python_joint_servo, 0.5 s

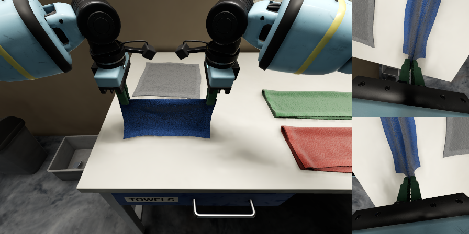R joints 132 23 -89 86 92 -92 -27, 579 -96 923, 11 1 -99, 99 0 11, 4. L joints 129 30 -85 90 89 -95 -31, 580 142 923, 12 0 -99, -99 1 -12, 6. Torso joints 317. Base. Head 0 46. Camera 223 0 1218, 70 0 -72, 0 -100 0
right.servo_j([2.301, 0.409, -1.555, 1.508, 1.611, -1.601, -0.466])
right.gripper.move(0.004)
left.servo_j([2.249, 0.522, -1.480, 1.572, 1.554, -1.653, -0.535])
left.gripper.move(0.006)
torso.move(0.317)
base.move(0.000, 0.000, 0.000)
head.move(0.000, 0.801)

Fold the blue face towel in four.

right.servo_j([2.355, 0.401, -1.561, 1.484, 1.613, -1.595, -0.489])
right.gripper.move(0.002)
left.servo_j([2.288, 0.510, -1.459, 1.540, 1.543, -1.669, -0.557])
left.gripper.move(0.007)
